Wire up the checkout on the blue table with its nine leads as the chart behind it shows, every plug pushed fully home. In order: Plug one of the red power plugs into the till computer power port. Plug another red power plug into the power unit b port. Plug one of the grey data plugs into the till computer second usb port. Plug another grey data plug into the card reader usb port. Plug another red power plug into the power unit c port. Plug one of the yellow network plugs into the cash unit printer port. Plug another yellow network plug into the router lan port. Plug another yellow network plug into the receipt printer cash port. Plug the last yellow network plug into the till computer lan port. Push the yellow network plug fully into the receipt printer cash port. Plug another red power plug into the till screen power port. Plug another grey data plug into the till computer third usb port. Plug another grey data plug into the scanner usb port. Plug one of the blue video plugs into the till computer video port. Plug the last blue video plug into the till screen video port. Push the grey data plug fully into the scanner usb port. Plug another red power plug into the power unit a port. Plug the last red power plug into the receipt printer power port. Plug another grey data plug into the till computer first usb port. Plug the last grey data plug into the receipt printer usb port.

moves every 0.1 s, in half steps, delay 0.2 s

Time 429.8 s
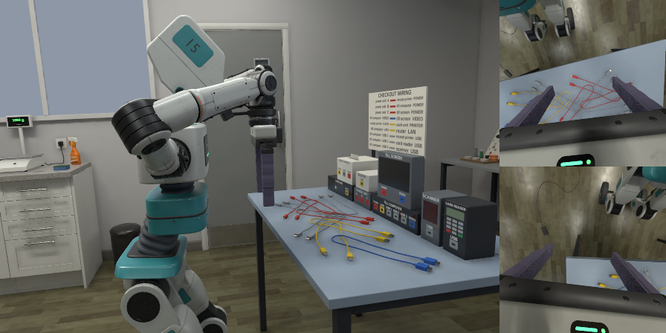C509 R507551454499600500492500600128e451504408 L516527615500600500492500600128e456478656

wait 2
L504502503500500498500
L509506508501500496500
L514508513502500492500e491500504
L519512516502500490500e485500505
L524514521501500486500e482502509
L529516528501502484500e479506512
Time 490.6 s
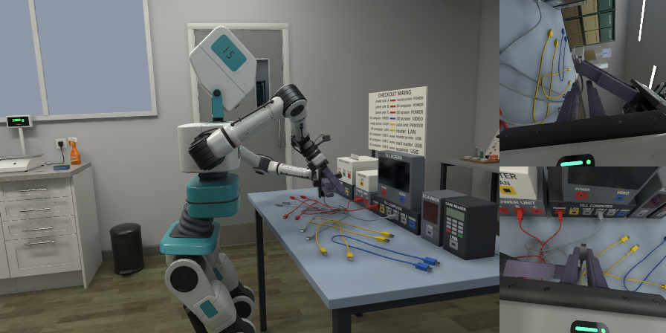C509 R588581584557581487493489401016e533492529 L577581589499507400499400493018e512566692

L484500562525502497500
L483504558533502496500
L481502555538504495500
L479502553538504495500
L479502553538502495500
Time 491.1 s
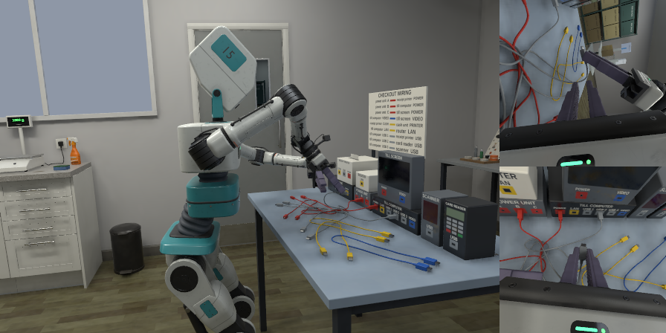C509 R588581584557581487493489401016e533492529 L573581606498532405496405468018e507554703

L477500555538504495500
L477500557536504493500
L477500555536504493500
L475500554538502495500
L477498555538502495500
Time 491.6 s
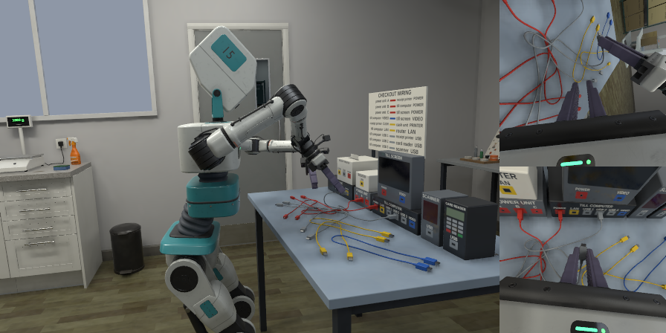C509 R588581584557581487493489401016e533492529 L567581620498560420491420440018e502543709

L477498557536504493500
L475498556536504493500
L475496556538504493500
L477496557538502493500
L477496557536502495500
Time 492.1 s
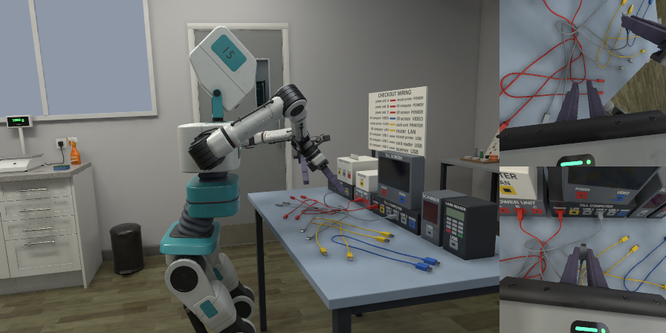C509 R588581584557581487493489401016e533492529 L559580637502586449484450415018e497534713

L476494559536502495500
L476494559538504493500e493480505
L476494559538504493500e493482505
L477492557536502493500e491486502
L479492553532502492500
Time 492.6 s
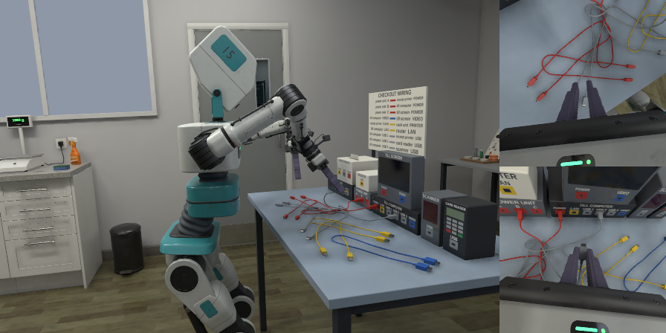C509 R588581584557581487493489401016e533492529 L553579651506598479480480404018e494530714

L488496532519502496500
hold
L500500502502500500500
hold
R503500496 L500500498
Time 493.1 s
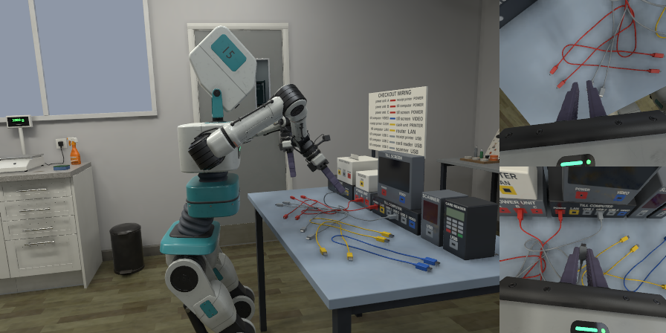C509 R588581584557581487493489401016e533492529 L550578660511599498479500402018e492528715

R508502479
R515504456
R521506433502496498500
R526508418503494496500
R532510408503494496500
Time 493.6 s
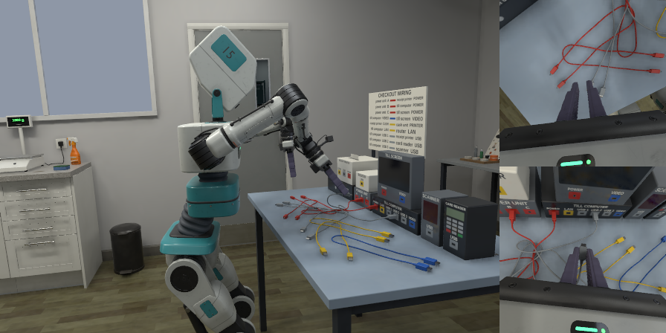C509 R592582576558580488495489401016e533492520 L550578660511599498479500402018e492528715

R533510405502492498500
R533510403502492498500e486530393
R534510401503494496500e482550384
R534512401503494496500e475558389
R536510401503492496500e464548401
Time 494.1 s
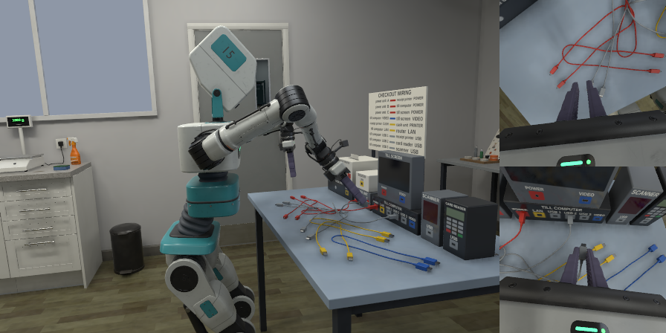C509 R601585549561579495501492400016e530498493 L550578660511599498479500402018e492528715

R536508401503492496500e459540417
R534510401505494497500e456546422
R536510399505494497500
R534510399503494496500
R533508403503492496500
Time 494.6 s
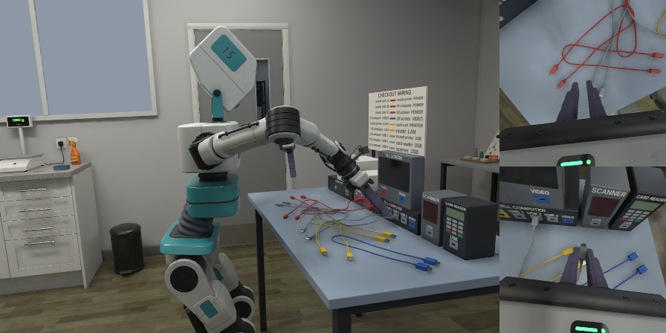C509 R610588524563578501507496400016e522509473 L550578660511599498479500402018e492528715

R535510403503492496500e468538463
R543516405503494496500e480536476
R550524414503494496500
R562534443503494496500
R569544471503494496500
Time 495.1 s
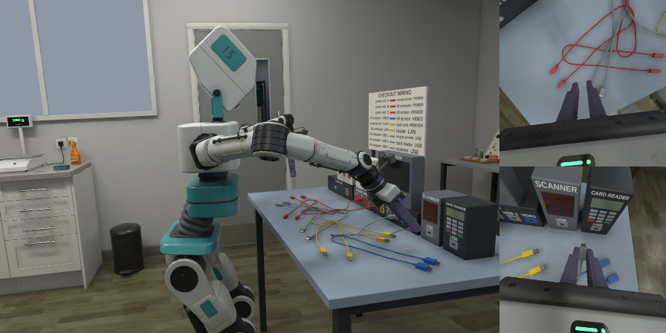C509 R621591497565576508514499401016e513517462 L550578660511599498479500402018e492528715

R565544492
R552536504
R529520508
R509506506
hold
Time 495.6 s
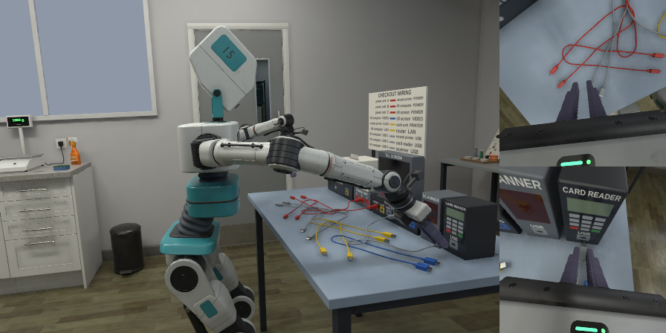C509 R637602492566574512517501401016e523528470 L550578660511599498479500402018e492528715

R500500502
R502500502
R508500502500500502500
R514500503
R514500503500500502500
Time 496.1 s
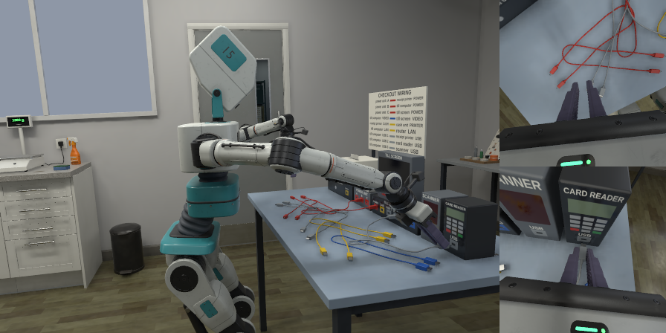C509 R638602492566575511517500401016e524528471 L550578660511599498479500402018e492528715

R512500502
R514500503
R516500503
R522500504
R528502503
